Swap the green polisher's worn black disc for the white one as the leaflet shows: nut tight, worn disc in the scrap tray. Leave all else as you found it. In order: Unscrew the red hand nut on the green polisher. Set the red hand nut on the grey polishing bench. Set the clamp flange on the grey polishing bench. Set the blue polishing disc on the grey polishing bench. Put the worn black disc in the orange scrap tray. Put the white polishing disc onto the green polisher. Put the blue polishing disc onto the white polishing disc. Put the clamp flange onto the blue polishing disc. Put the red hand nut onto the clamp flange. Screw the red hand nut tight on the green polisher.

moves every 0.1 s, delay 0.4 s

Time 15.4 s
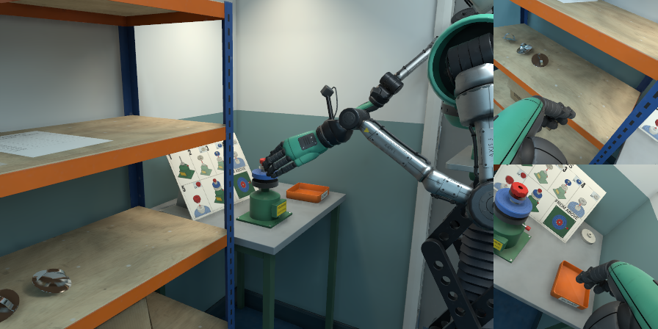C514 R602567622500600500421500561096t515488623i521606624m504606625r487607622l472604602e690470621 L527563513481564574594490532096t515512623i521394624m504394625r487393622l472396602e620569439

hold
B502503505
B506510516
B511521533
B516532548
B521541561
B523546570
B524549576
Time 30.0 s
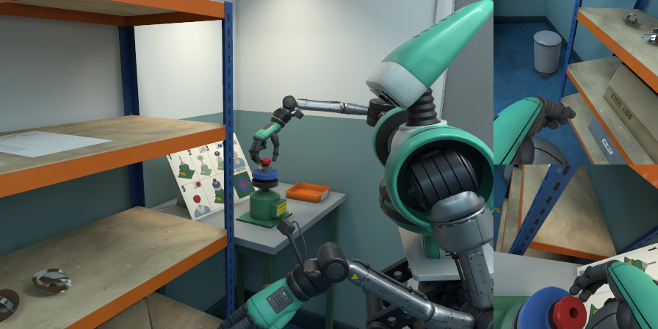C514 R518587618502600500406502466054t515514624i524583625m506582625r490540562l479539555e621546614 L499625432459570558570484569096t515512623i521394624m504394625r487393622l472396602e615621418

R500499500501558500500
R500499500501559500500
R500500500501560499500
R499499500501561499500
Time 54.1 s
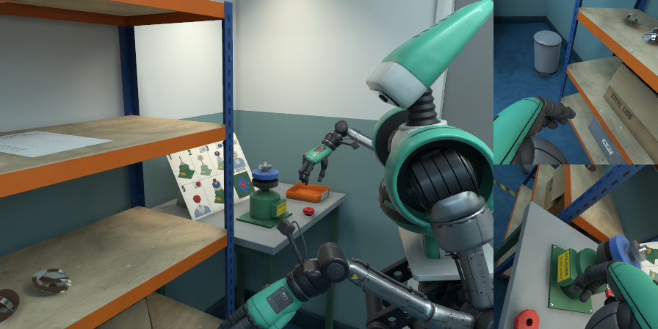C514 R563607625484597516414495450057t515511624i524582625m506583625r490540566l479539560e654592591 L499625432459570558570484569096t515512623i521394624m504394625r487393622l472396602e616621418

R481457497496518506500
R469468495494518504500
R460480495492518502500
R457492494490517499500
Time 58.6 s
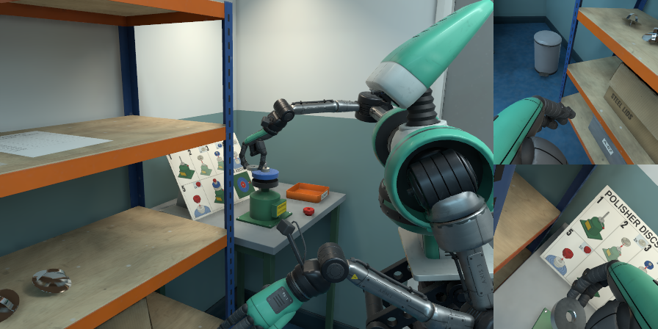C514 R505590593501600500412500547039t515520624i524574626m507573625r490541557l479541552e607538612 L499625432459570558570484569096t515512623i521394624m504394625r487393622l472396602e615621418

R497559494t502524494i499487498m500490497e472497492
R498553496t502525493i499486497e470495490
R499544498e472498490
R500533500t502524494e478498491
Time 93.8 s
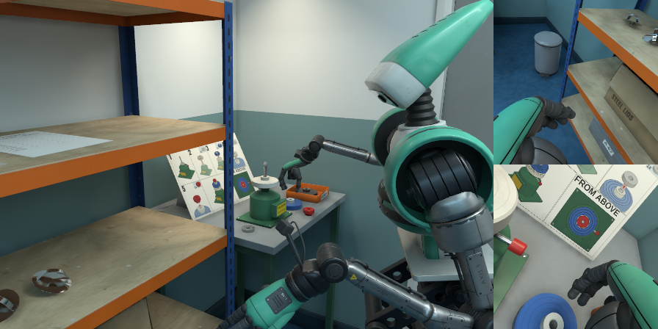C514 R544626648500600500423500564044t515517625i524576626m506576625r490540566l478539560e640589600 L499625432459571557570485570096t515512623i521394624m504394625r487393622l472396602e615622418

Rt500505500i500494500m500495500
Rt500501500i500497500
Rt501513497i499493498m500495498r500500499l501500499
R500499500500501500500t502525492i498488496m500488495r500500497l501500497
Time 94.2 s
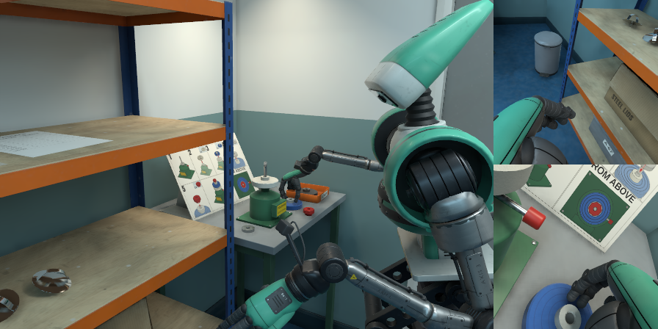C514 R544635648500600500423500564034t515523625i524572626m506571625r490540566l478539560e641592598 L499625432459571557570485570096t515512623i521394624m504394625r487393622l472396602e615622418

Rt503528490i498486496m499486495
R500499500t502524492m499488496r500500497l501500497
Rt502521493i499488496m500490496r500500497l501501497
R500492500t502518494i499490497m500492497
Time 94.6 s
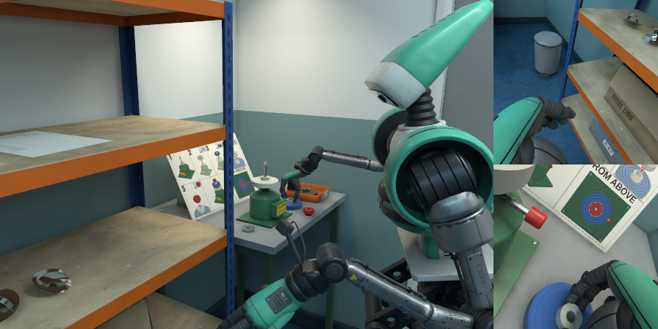C514 R544635648500600500423500564024t515527624i524567625m506566625r490540565l479539559e641592598 L499625432459571557570485570096t515512623i521394624m504394625r487393622l472396602e615622418

R500479500t501514496i499493498m500494498r500500497l500500498
R499462498500499500500t501511497i499495499m500496499r500501497l500500498
R497449496500497500500t501509498i499496499l500500498
R494442494500496500500t500508498m500497499r500501498l500501498
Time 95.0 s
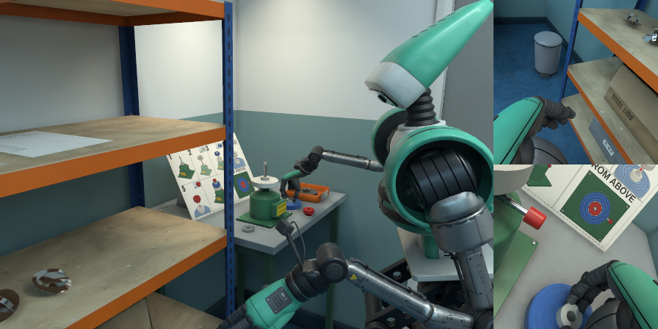C514 R544635648500600500423500564021t515529624i524565625m506564624r490540561l479539555e641592598 L499625432459571557570485570096t515512623i521394624m504394625r487393622l472396602e615622418

R493440493500496500500t500506499i500496499r500501498e491479515
R491440490500496500500t500506499i500497499m500498499l500501499
R489440487500495500500t500505499r500501499l500501499
R485442483500495500500r500501500l500501500
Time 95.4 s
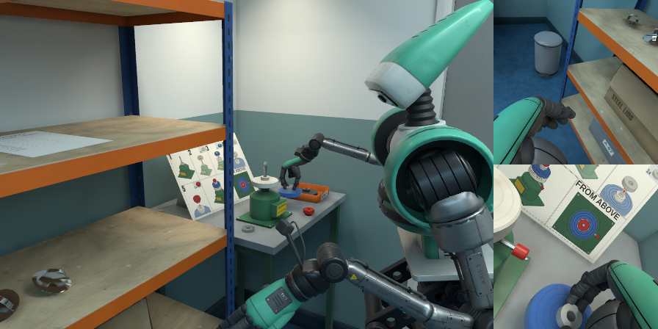C514 R544619647500600500422500562022t515529624i523566625m506565625r490541558l479540553e640589600 L499625432458571557570485570096t515512623i521394624m504394625r487393622l472396602e615622418

R480446479500496499500
R474454472500496499500t501506498
R469463465500496500500t501507498m500497499
R465473461499496500500t501509498i499495499m500495499r500501499
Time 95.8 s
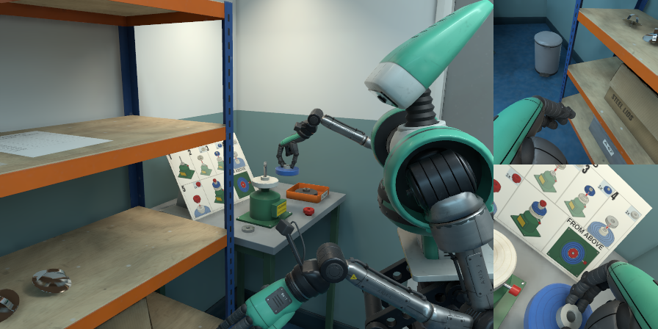C514 R540595643499600500418499558023t515528624i524566625m506565625r490542557l478541551e636581606 L499625432458571557570485570096t515512623i521394624m504394625r487393622l472396602e615622418

R464482460499496500500t501512497i499493499m500494498
R469492465500496501500t501514496i499492498m500493497l500500499
R477503474500497501500t501513497m500494498
R486508485t501512497i499494498
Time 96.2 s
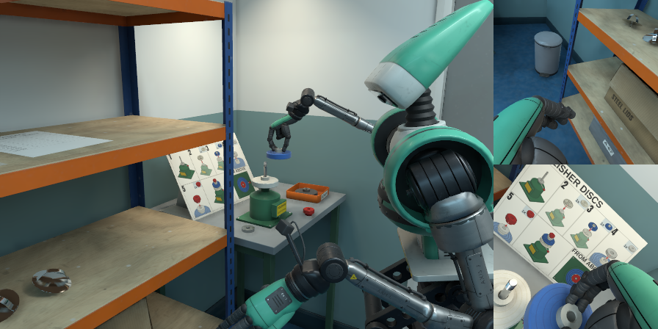C514 R529578631500600501415500553023t515528624i524566625m506565625r490542557l478541552e629566612 L498625432458571557570485570096t515512623i521394624m504394625r487393622l472396602e615622418

R494506494499499501500t501511498i499495499m499496499
Rt501509498i500496499
Rt501508498
Rt500506499i500497500m500497499
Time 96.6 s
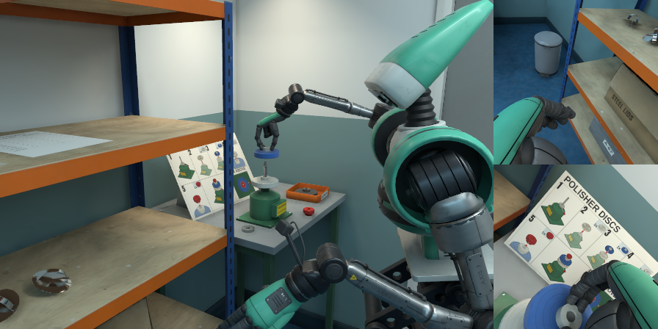C514 R518576618501600501413500549022t515528624i524565625m507564625r490543556l478541551e622549614 L498625432459571557570485570096t515512623i521394624m504394625r487393622l472396602e615622418

R500500500t500504499i499498499m500498499r500499501l501500501
R500503499t500503499r500499502l501499502
R501507498t500503500i500499500m500499500r500499503l501499503
R501509498t500505499i500498500r500499503l501499503
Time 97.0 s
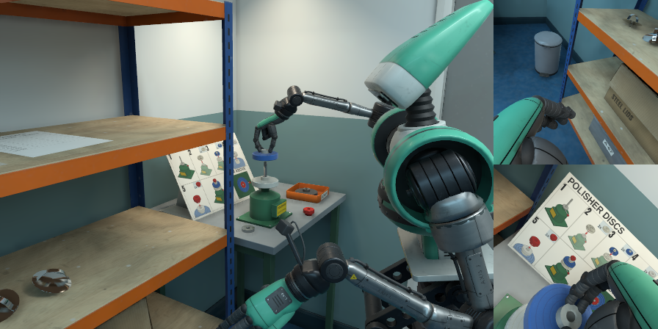C514 R517577617500600500412500548022t515528624i524565625m506564625r490543556l478541551e622547614 L499625432459571557570485570096t515512623i521394624m504394625r487393622l472396602e615622418

R501510499t501509498i500496499m500497499
R501513500t501507498r499500499l500501499
R500516500t500505499i499497499
R500512500t500504499m500498499r500500499l500500499
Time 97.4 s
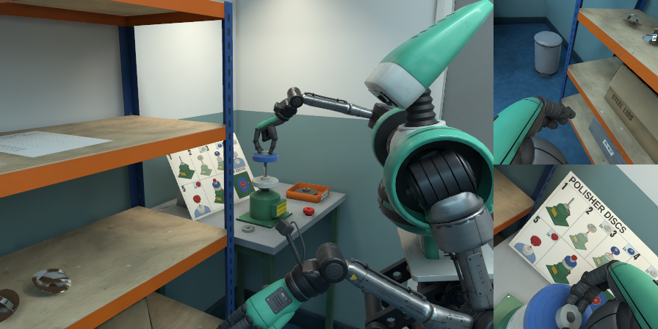C514 R517579617500600500412500548024t515527625i524566625m506565625r490542559l479540553e622548614 L498625432459571557570485570096t515512623i521394624m504394625r487393622l472396602e615622418

Rr500500501l500500501
Rt501506499m500497499r500500501
Rt501507499i500496500r500501500l501500500
Rt501508498i500496499m500496499r500501498l501500499
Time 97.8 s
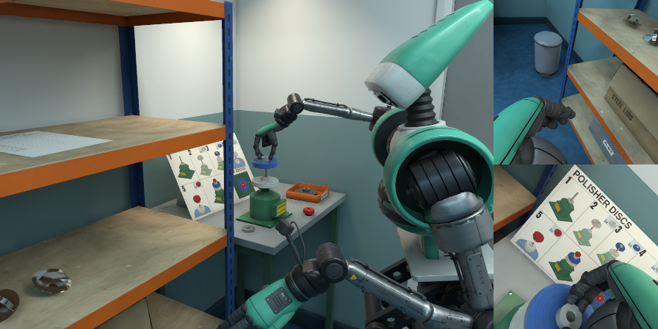C514 R517585617500600500412500548023t515527624i524566625m506565625r490542558l478541553e623551614 L498625432459571557570485570096t515512623i521394624m504394625r487393622l472396602e615622418

R500506499l500500498
R500517499t501505499i500497499m500497499
R500524499t500504499m500498499r500499501l500500501
R500522499t501504499
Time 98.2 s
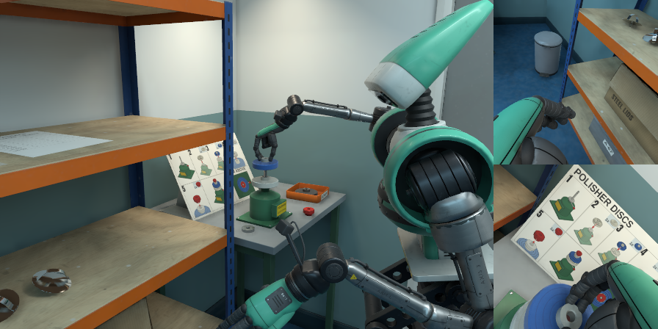C514 R517585617500600500412500548023t515528624i524566626m506565625r490542559l478541554e623551614 L498625432459571557570485570096t515512623i521394624m504394625r487393622l472396602e615622418

R500514499t501502500i499498500m500499500l500500501
Rt500501500i499500500r500501499l500500499
Rt501500500i500501500m500501500
Rt501499500i500502500m500501500
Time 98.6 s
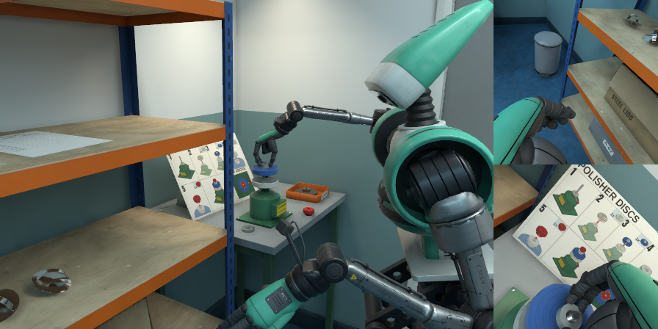C514 R517592617500600500413500548023t514527624i524566625m506565625r490542558l478541553e623553614 L499625432459571557570485570096t515512623i521394624m504394625r487393622l472396602e615622418

Rt501498500i500502500m500502500
R500499500t501498500i500503500m500503500
Rt501492500i500508500m500510500r500499502l500500502
Rr500498504
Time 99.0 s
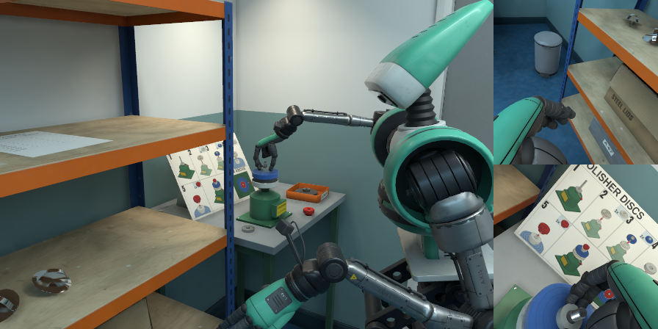C514 R517594617500600500412500548026t514526624i524567626m506566625r490543558l478541552e624554614 L499625432459571557570485570096t515512623i521394624m504394625r487393622l472396602e615622418

Rm500506500r500500504l501499505
R500492500r500500504
R500479500m501500500l500500503
R498465494501500502500r500500502l500500502
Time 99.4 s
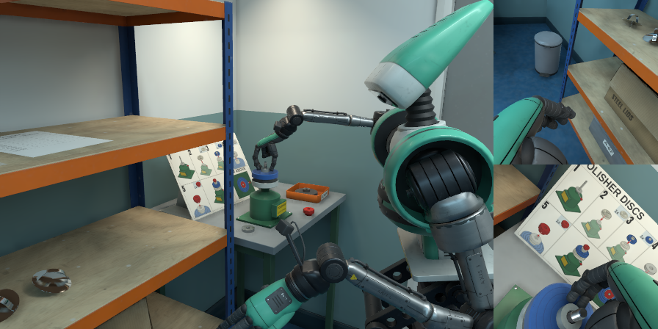C514 R517594617500600500412500548038t515521625i524573626m506573626r490542559l478541553e624554614 L498625432459571557570485570096t515512623i521394624m504394625r487393622l472396602e615622418

R494458485504500505500r500500502
R488462472506499510500t500495500i500505500m500505500
R482475461509499514500t500494500i500506500m500506500r500499501
R479491454510499517500r500499501l501499501
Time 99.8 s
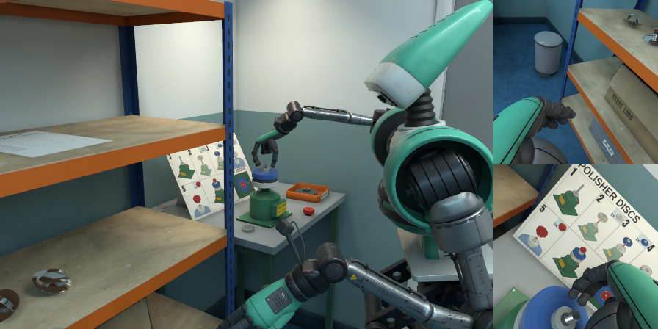C514 R517589617500600500413500548044t515517625i524576626m506577626r490541563l478540558e623553614 L498625432459571557570485570096t515512623i521394624m504394625r487393622l472396602e615622418

R477503450511499518500e485482499
R479518454509498515500
R482535462506498510500
R487549475501499504500
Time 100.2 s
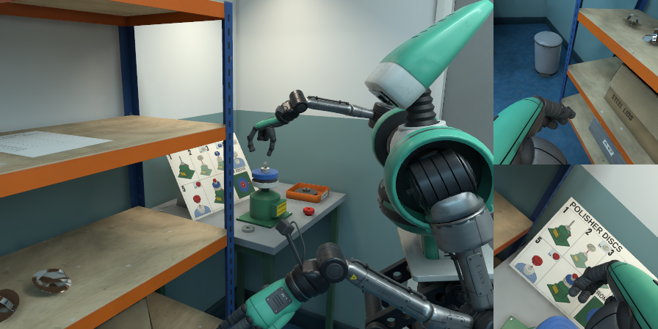C514 R511576605485598510414482547054t515513625i524581626m507582626r490541565l478540559e622548614 L499625432458571557570485570096t515512623i521394624m504394625r487393622l472396602e615622418

R492557486498499497500
R495558495494499491500
R497556500492498486500
R498554502490499483500
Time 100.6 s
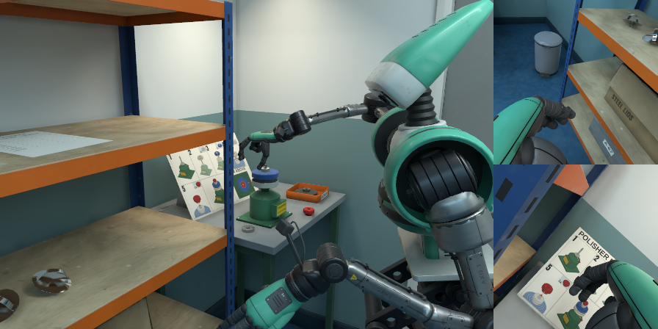C514 R503585588467592520418462542056t515511625i524582626m507583626r490540566l479539560e614539613 L499625432458571557570485570096t515512623i521394624m504394625r487393622l472396602e615621418

R498552502490499483500
R498547501491499485500
R498539501494499490500
R499526501496499494500
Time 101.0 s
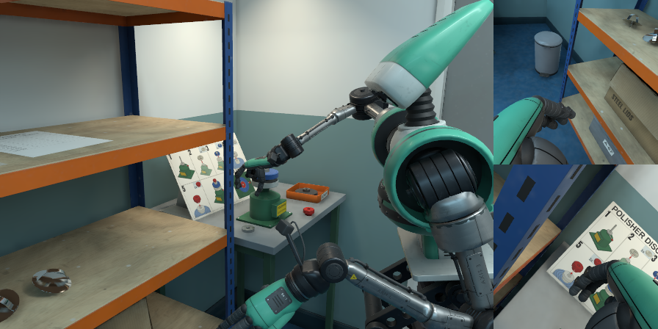C514 R501609586480597512413477543056t515511625i524582626m507583626r490540566l479539560e603535611 L499625432459571557570485570096t515512623i521394624m504394625r487393622l472396602e615622418

R500512501
hold
hold
R501513499
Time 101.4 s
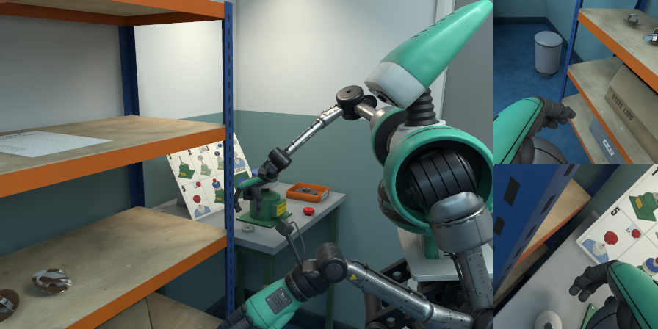C514 R501627586499600501410499543056t515511625i524582626m507583626r490540566l479539560e591535608 L498625432459571557570485570096t515512623i521394624m504394625r487393622l472396602e615622418

R501527499
R501532499
R500525500t500504500i500498500m500497500
R500514500t500506500i500492500m500491500
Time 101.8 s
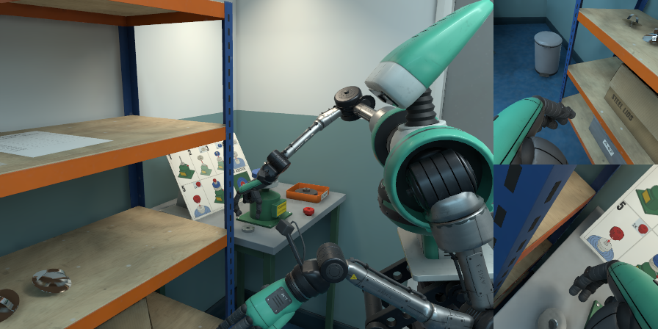C514 R501628586500600500410500543056t515511625i524582626m507583626r490540566l479539560e590535607 L499625432458571557570485570096t515512623i521394624m504394625r487393622l472396602e615622418

Rt500506500i500489500m500489500e496501499
Rt500505500i500495500m500494500e496495496
Rt500504500i500496500m500496500
Rt500506499i499496499m500497499
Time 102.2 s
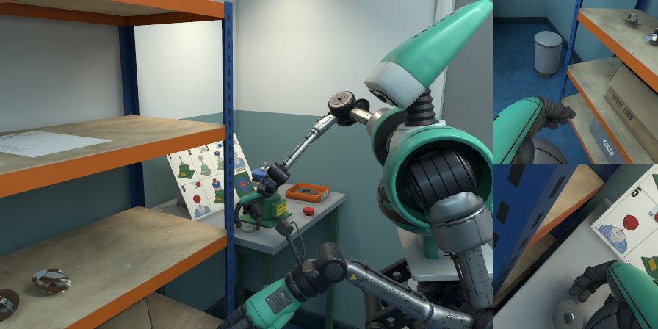C514 R502640586500600500410500543053t515513625i524581626m507581626r490540566l479539560e585539606 L498625432459571557570485570096t515512623i521394624m504394625r487393622l472396602e615622418

Rt501519496i499489498m499491497r500500497l500500498
Rt503530492i498484496m499486495
Rm499486495r500500497l501500497
Ri498483496m500485495r500500497l501501497
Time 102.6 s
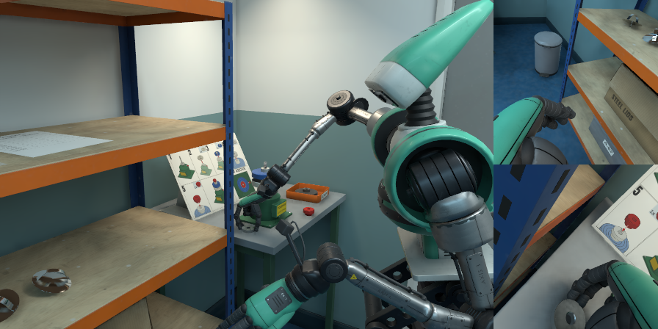C514 R502640586500600500410500543042t515517625i524574626m507573626r490540566l479539560e584539606 L498625432458571557570485570096t515512623i521394624m504394625r487393622l472396602e615621418

R500492500t502525494i499485497m500487496
R500478500t501523495i499486497m500488497r500500497l500500498
R500462500500501500500t501520496i499489498m500491498r500500497l500500498
R500449500t501516497i498491498m500492498l500500498e519475500
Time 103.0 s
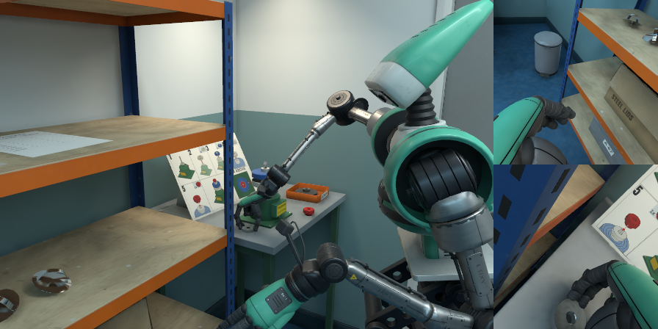C514 R502640586500600500410500543038t515519624i524573626m506572625r490540563l479539557e584539606 L498625432459571557570485570096t515512623i521394624m504394625r487393622l472396602e615621418

R500442500500501500500t501512498i498493499m500494498r500501497l500501498e520473498
R500439500500501500500t500510499i499494499m500495499l500501498e522476498
R502439501500501499500t500509499m500496499e523481499
R503439505500501499500r499501499l500501499
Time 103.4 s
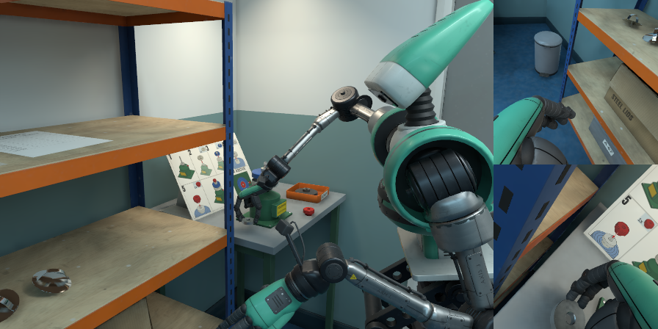C514 R502630586500600500410500544038t515518624i525572626m506572626r491540559l479539554e587535606 L498625432459571557570485570096t515512623i521394624m504394625r487393622l472396602e615621418

R507440512500501500500
R511445521500502500500i499495499r499501499l500501499
R516453532
R521464542500502499500
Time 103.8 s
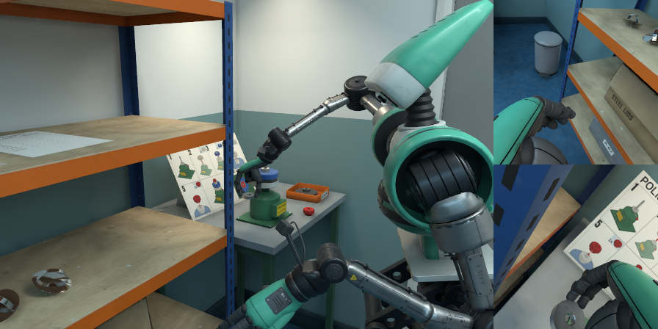C514 R502607586500600500411500545040t515517625i524572626m506572626r491541557l479540552e596526606 L498625432459571557570485570096t515512623i521394624m504394625r487393622l472396602e615622418

R524475548t501512498i499494499r500501500
R525483550m500495498
R522494543500501499500
R516505531t501513498i499493498
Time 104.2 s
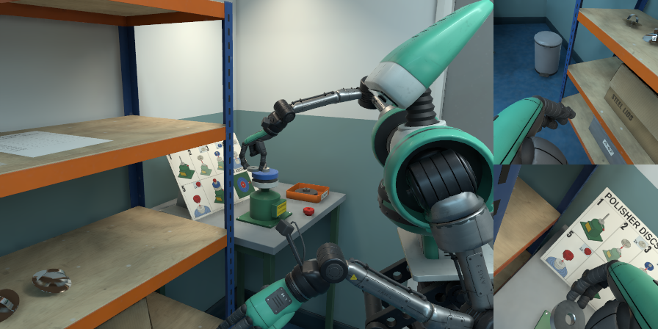C514 R507586596499600500412499547040t515517625i524572626m506572626r490542556l478542551e609525608 L498625432459571558570485570096t515512623i521394624m504394625r487393622l472396602e615622418

R509509518t501515497i499492498m500494498
R504506508t501516497m500493498
Rt501518497i499491498m500492498
Ri499490498
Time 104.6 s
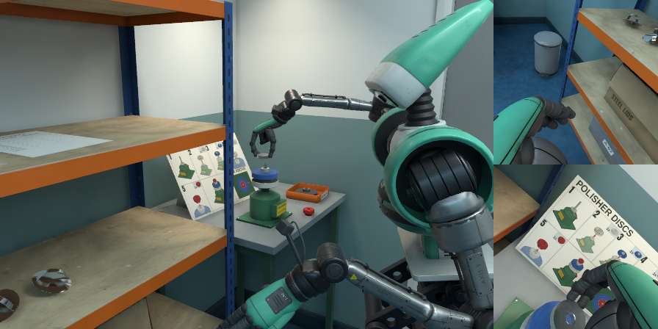C514 R516581614499600499412500548039t515517625i524572626m506572625r490543556l478542551e621540613 L499625432459571557570485570096t515512623i521394624m504394625r487393622l472396602e615622418

Rt501518496
R500500501t501517497
R500503501
R500506500
